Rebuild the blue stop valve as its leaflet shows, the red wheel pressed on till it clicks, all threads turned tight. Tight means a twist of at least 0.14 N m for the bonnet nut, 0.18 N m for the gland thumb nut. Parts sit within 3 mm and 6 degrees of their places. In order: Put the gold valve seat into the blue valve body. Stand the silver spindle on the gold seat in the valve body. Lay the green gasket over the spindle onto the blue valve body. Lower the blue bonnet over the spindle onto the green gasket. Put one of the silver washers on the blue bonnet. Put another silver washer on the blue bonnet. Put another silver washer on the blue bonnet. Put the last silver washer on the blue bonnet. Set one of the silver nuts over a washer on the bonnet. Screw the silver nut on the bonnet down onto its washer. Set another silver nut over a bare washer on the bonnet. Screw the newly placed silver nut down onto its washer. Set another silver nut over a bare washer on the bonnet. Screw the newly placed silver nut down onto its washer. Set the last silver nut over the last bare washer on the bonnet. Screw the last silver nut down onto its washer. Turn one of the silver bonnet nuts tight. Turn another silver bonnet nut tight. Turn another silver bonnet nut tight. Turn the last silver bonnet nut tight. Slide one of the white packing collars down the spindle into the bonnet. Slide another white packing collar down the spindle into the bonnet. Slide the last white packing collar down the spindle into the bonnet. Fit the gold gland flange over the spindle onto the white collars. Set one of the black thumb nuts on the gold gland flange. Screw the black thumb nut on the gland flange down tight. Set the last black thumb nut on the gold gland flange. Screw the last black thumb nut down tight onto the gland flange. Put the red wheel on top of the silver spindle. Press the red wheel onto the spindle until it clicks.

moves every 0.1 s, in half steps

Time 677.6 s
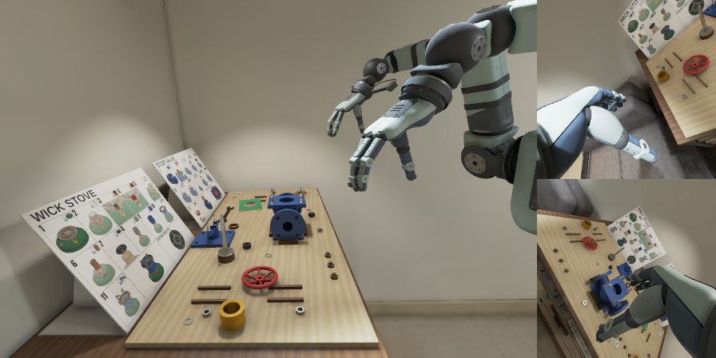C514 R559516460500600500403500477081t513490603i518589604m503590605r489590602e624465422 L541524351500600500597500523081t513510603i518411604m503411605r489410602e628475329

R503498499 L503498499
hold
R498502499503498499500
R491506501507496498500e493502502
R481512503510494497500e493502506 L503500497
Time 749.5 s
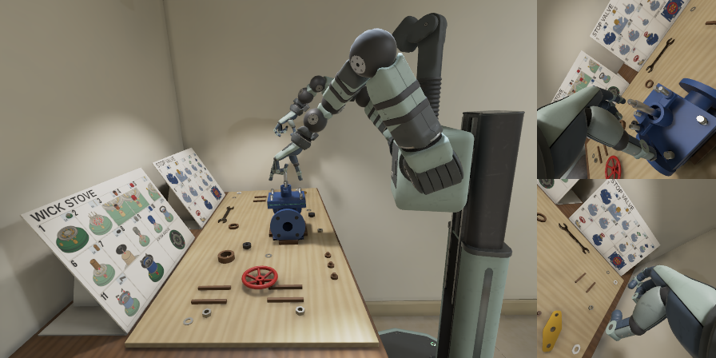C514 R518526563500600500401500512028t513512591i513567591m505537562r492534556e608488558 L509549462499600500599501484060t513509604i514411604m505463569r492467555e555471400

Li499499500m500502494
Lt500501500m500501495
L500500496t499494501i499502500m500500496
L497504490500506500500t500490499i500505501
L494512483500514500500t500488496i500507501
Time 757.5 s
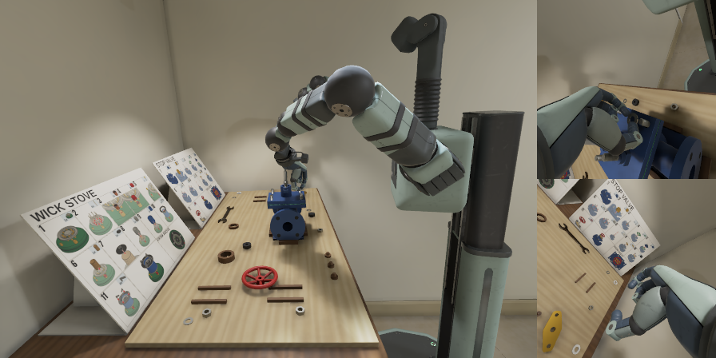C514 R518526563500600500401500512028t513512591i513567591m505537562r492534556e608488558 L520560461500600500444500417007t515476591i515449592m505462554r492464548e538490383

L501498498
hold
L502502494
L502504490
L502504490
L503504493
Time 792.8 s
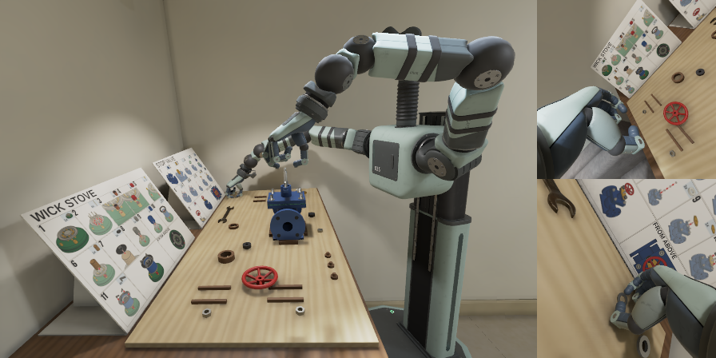C514 R450599573500600499402500481007t514524590i515552591m505537560r492534554e541526578 L506526388500600501600500498016t514481591i514441592m505464562r492466555e599482385

Rm500500497
Rt500504499r500500498
Rm500500497r500500498
R503498499
R503484499m500500498r500500498
R503466499
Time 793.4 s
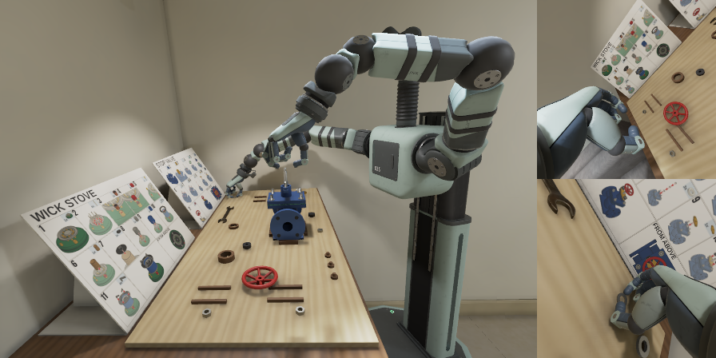C514 R450598573500600499402500481007t514524591i515552592m505537556r492534550e541525578 L506526388500600501600500498016t514481591i514441592m505464562r492466555e599482385

R507452494502498501500
R514448482502496501500m500501499r500501499
R526452450500492500500
R542458422500488500500
R551458404500484500500
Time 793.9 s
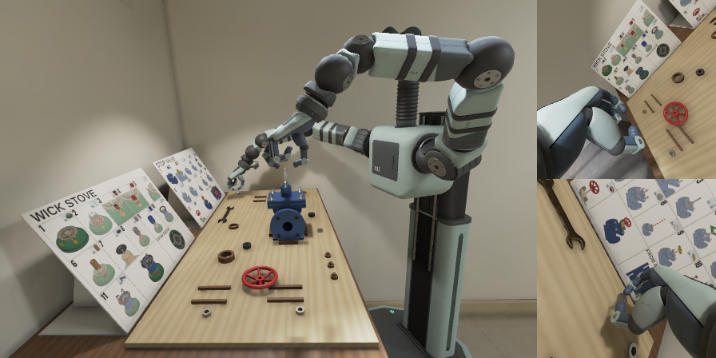C514 R455586563499600500403499475008t514524591i515551592m505537555r492535549e545517581 L506526388500600500600500498016t514481591i514441592m505464562r492466555e600482385

R555458393501482498500
R556458391501482498500e508474497
R556456391500482500500
R555458393500482500500
R555458393500482500500
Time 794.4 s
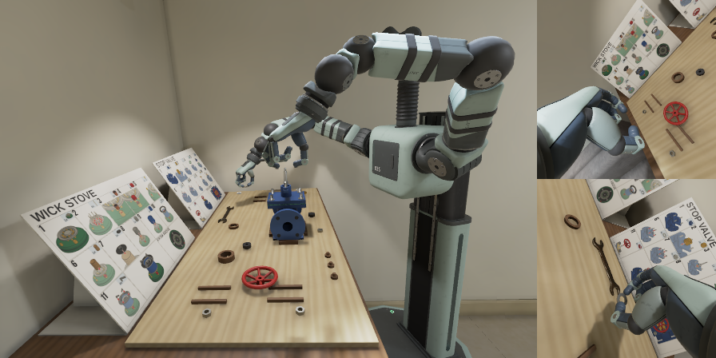C514 R470575533499600500409500459008t514524591i515551592m505538554r492535549e548508580 L506526388500600501600500498016t514481591i514441592m505464562r492466555e599482385

R557456394499482497500
R557456394499482497500
R555458393500482500500e487470458
R555460393500482500500e485470451
R555460395501482498500e487468445
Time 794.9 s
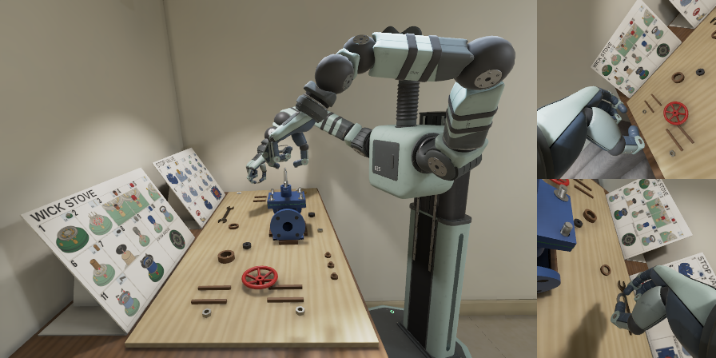C514 R485563504500600501417500444008t514524591i515551592m505538554r492535549e546499570 L506526388500600501600500498016t514481591i514441592m505464562r492466555e599482384

R553460398500482500500
R545474413500484500500
R534490430498490499500
R522510455498494499500
R511520477
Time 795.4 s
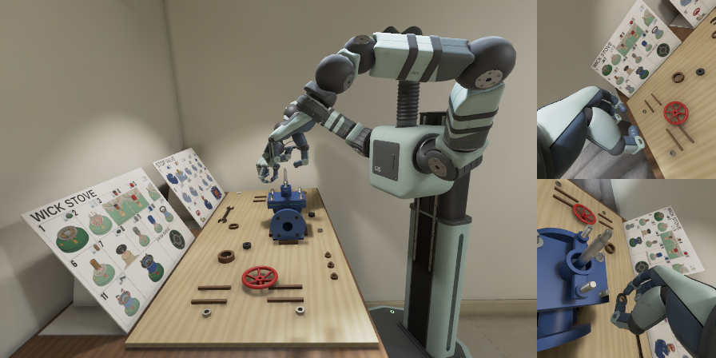C514 R495559482500600501424500435008t514524591i515551592m505538554r492535549e544493558 L506526388500600501600500498016t514481591i514441592m505464562r492466555e599482385

R504516491
hold
hold
hold
hold
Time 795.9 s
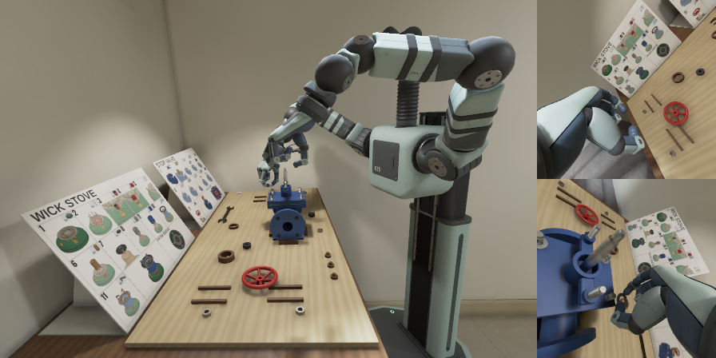C514 R495561481500600500424500435008t514524591i515551592m505538554r492535549e543494556 L506526388500600501600500498016t514481591i514441592m505464562r492466555e599482385

hold
R500500504
hold
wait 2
R507500494
R511500489
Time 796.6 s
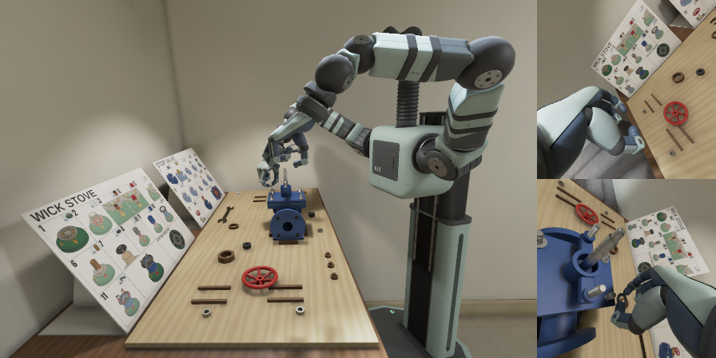C514 R495561480500600500424500435008t514524591i515551592m505538554r492535549e543494556 L506526388500600501600500498016t514481591i514441592m505464562r492466555e599482385

R511500489
R509500493
R505502498
R502506501
R502510501
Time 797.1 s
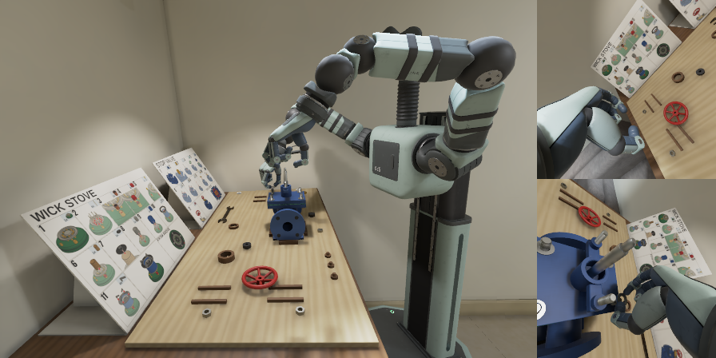C514 R497562478500600500424500435008t514524591i515551592m505538554r492535549e543494555 L506526388500600501600500498016t514481591i514441592m505464562r492466555e599482385

R502510501
hold
hold
hold
R501500503t500503499i500498499
R501502503t499500500i500499500
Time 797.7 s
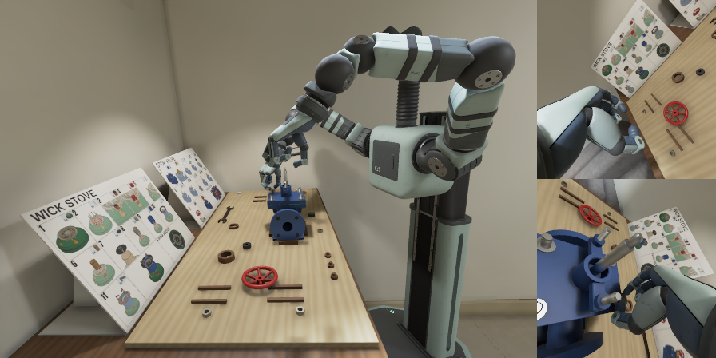C514 R497564478500600500424500435008t514524591i515551592m505538554r492535549e542494555 L506526388500600501600500498016t514481591i514441592m505464562r492466555e599482385

R502504501t500499500i500501500
hold
R504502501t501498500i500503500m500500501r500500501
Rt500495500i499507500m500499504r500499503
Rm500500505r500499505
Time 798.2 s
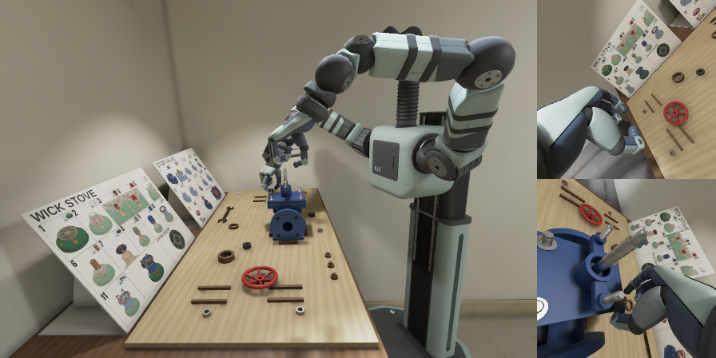C514 R497565478500600500424500435012t514522591i515555592m505537556r492535550e542494555 L506526388500600501600500498016t514481591i514441592m505464562r492466555e599482385

Rt500498500m500500505
R501494503m500500504r500500503 L502502501
R503478508r500500502 L503514497502494501500
R502460516500502500500 L504532491506488502500
R493450538500506500500m500500501 L506556481509480504500
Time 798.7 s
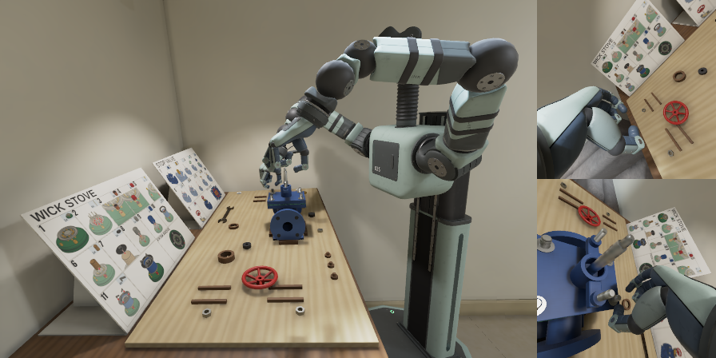C514 R497560480500600500424500435016t514519591i514559592m505537562r492534555e544493556 L506529387499600503600501502016t514481591i514441592m505464562r492466555e600484382

R481446564500510500500e521494540 L507580473513472505500
R469440584500514500500 L504602467517466507500
R460434600500518500500 L504614463519462507500
R457432608502518501500 L507620462519460506500
R459430609502518501500 L508618462519458506500
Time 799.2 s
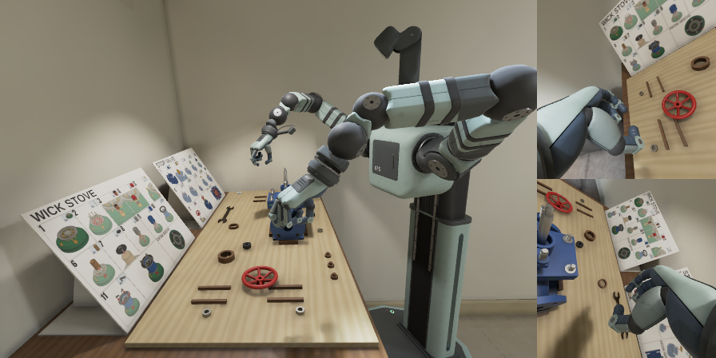C514 R488544503500600500416500446016t514520591i514559592m505537562r492534555e552490569 L506557378491598517594503535016t514481591i514441592m505464562r492466555e602498370

R460430605500518500500 L507616462519460507500
R462434601500518500500 L506612464517462507500
R469446584502516501500 L507596473513470505500e490554481
R477460564502512501500 L505574483509480504500
R486474540 L504554491506490502500
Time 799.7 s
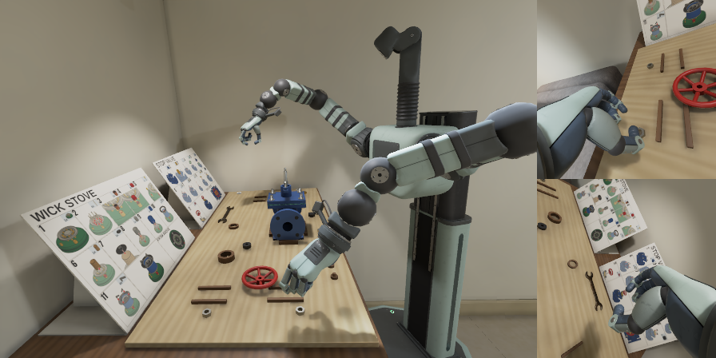C514 R479528527500600500409500459016t514520591i514559592m505537562r492534555e558487572 L507585369479594526579500562016t514481591i514441592m505464562r492466555e601512364

R494484521499502502500 L503538497
R498494510499502502500 L502518501
hold
L501498503
hold
hold
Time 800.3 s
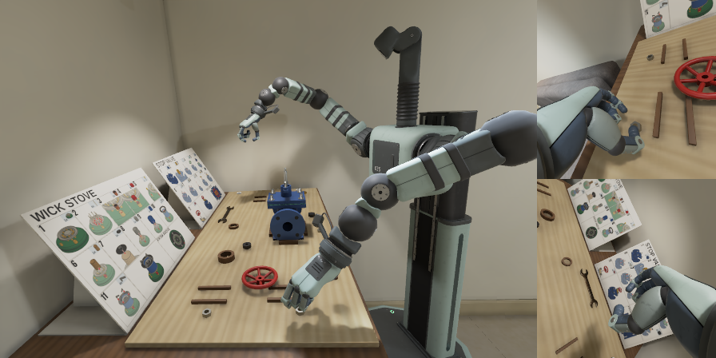C514 R477526530500600500408500460016t514520591i514559592m505537562r492534555e558487572 L507591369479594527578500563016t514481591i514441592m505464562r492466555e599514363

hold
hold
R504500500 L501496503
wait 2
R502498501
hold
L503504499
L506516496499500502500
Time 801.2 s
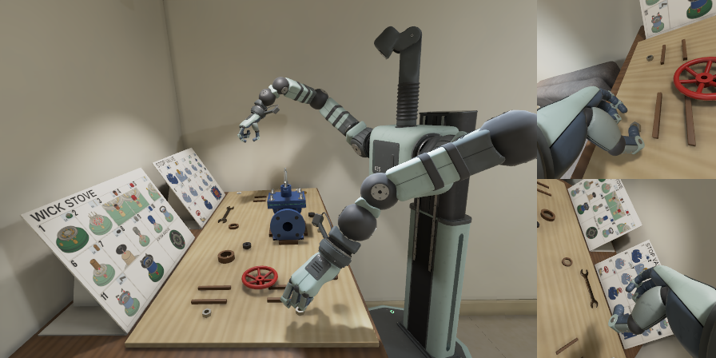C514 R478526530500600500408500460016t514520591i514559592m505537562r492534555e558487572 L507591369479594527578500563016t514481591i514441592m505464562r492466555e599514364

L506524496
L505526498
L503522499
L502516501
L504510501
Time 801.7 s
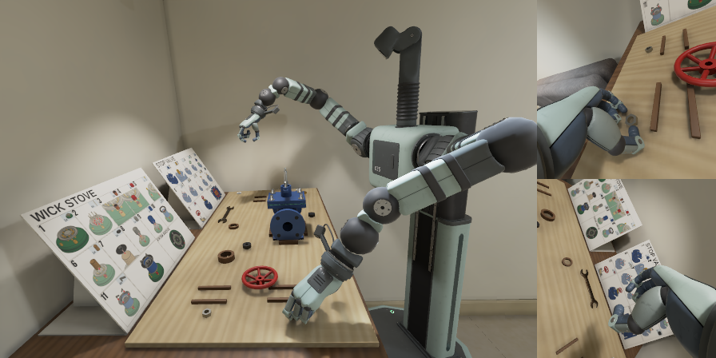C514 R478526530500600500408500460016t514520591i514559592m505537562r492534555e558487572 L507597368478594527578500563016t514481591i514441592m505464562r492466555e598517363

hold
hold
hold
Lt501496500i501504500
Lt501495500i501506500
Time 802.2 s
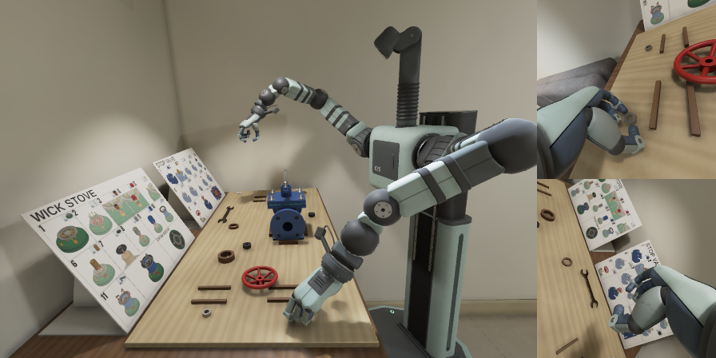C514 R478526530500600500408500460016t514520591i514559592m505537562r492534555e558487572 L508598368478594527578500563013t514479591i514443592m505464562r492466555e598517363

hold
Li500506500
Lt500498500i500506500
Li501506500
Lt500501499i501502498
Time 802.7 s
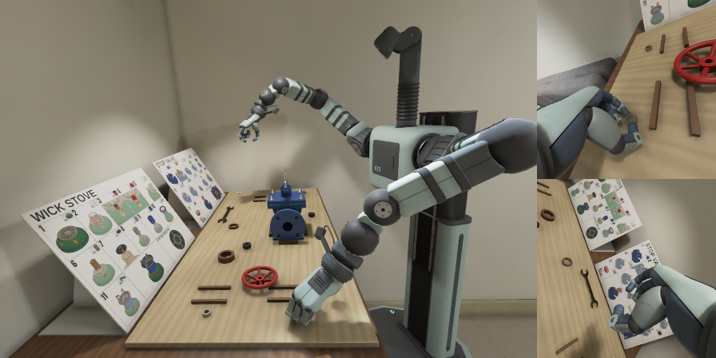C514 R478526530500600500408500460016t514520591i514559592m505537562r492534555e558487572 L508598368478594527578500563007t514476591i515450593m505464562r492466555e598517363

Lt500498498i501503497m500500498r500500499
Lt500496498i500503497m500500497r500500497
hold
Lt501496499i501505499m500500497
Li501505498m500500497r500500498
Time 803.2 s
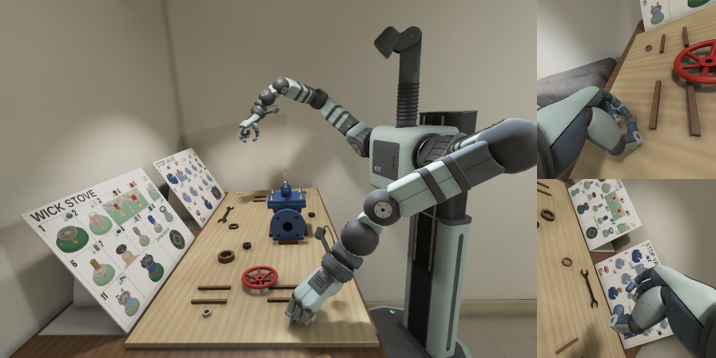C514 R478526530500600500408500460016t514520591i514559592m505537562r492534555e558487572 L508598368478594527578500563006t515475590i515450592m505464558r492466552e598517363

Li501506498r500500498
Lt500496498m500500497r500500498
hold
L502490501m500500498r500500498
L502474501
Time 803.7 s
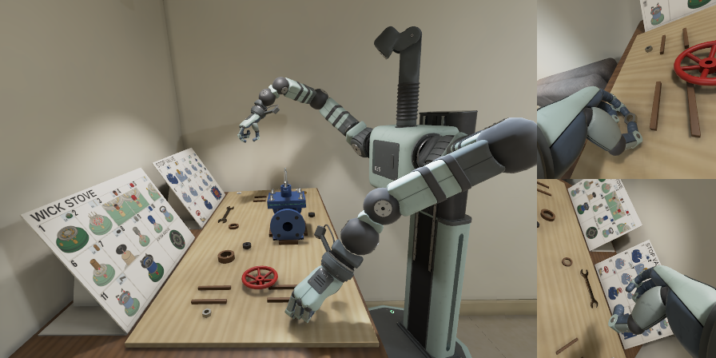C514 R478526530500600500408500460016t514520591i514559592m505537562r492534555e558487572 L508597368478594527578500563006t515475590i515450592m505464555r492466549e599517363

L502458505m500499498r500499498
L504450512
L508450535500502500500
L511454569500506500500
L515454597500508500500r500499499
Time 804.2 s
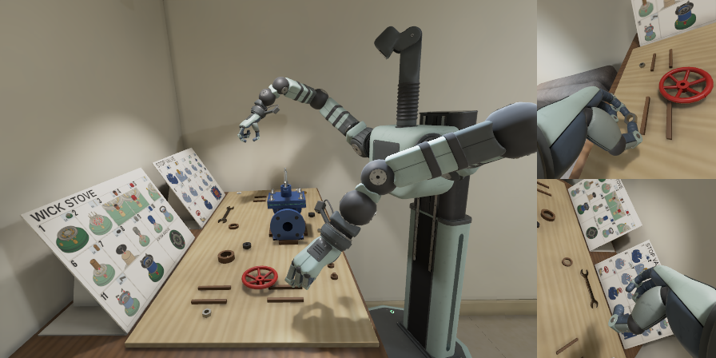C514 R478526530500600500408500460016t514520591i514559592m505537562r492534555e558487572 L509584379479594527580500560006t515475590i515450592m505463553r492465548e601511364

L518452612500508500500e481464520
L518452617500508500500
L518452617500510500500
L521452616500510500500
L521450616500508500500
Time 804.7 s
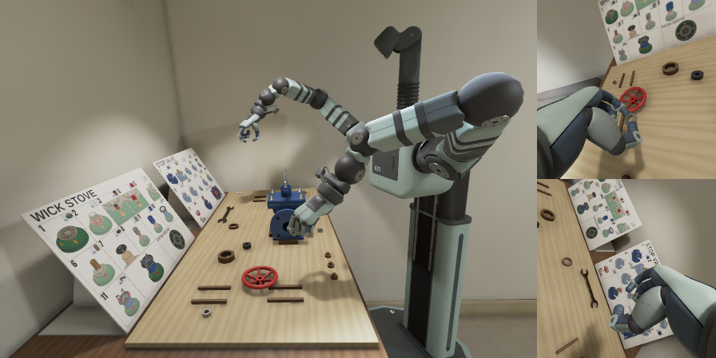C514 R478526530500600500408500460016t514520591i514559592m505537562r492534555e558487572 L514571411481594529584501554006t515475590i515450592m505463553r492464547e595498373

L521450616500508500500
L518452617501508498500e463444571
L519452615501510498500e470448576
L520452613500510500500e476450581
L518460602500508500500e480460576
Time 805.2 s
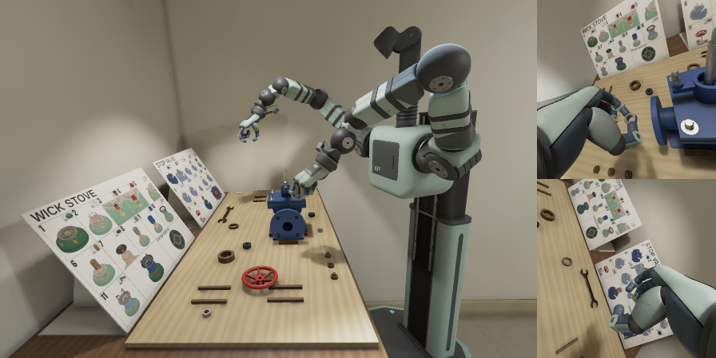C514 R477526530500600500408500460016t514520591i514559592m505537562r492534555e558487572 L519559443484594530589501546006t515475590i515450592m505463553r492464547e587482393

L516478584500506500500e480472565
Re493504497 L512496561e480486550
L509516536
L506520517
hold
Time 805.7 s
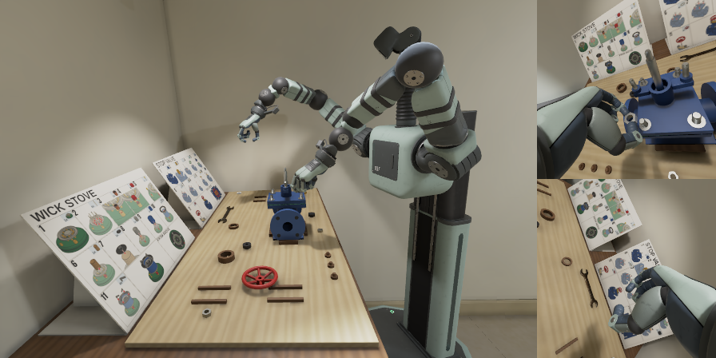C514 R477527530500600500408500460016t514520591i514559592m505537562r492534555e558487572 L521560455485594530590500545006t515475590i515450592m505463553r492464547e582478406

hold
hold
hold
hold
hold
L501502496
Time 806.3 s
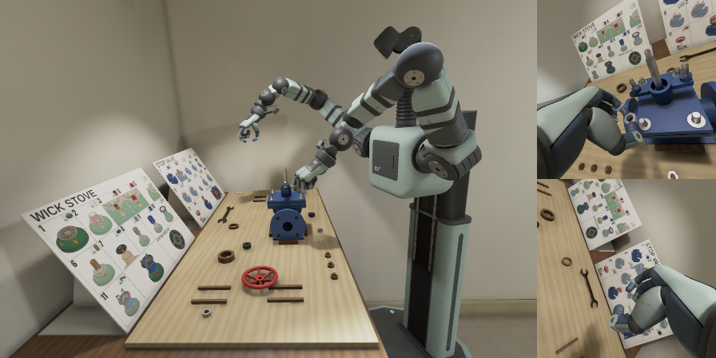C514 R477526530500600500408500460016t514520591i514559592m505537562r492534555e558487572 L521560455484594530590500544006t515475590i515450592m505463553r492464547e582478406

hold
L503500497
hold
hold
L502500507
L500502515501500503500
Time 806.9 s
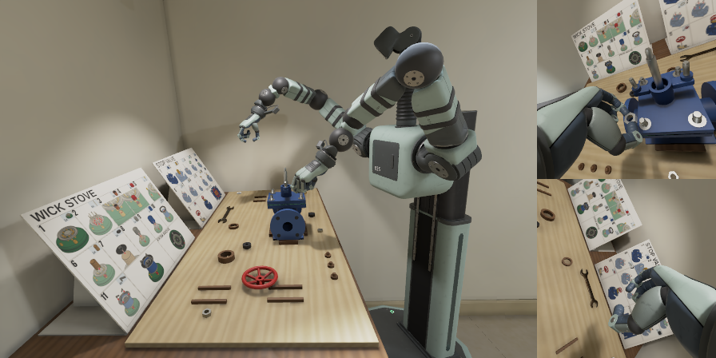C514 R478526530500600500408500460016t514520591i514559592m505537562r492534555e558487572 L521560456484594530590500544006t515475590i515450592m505463553r492464547e581478406

L500502515
L501502509
L500504504
L502506501
L503508497
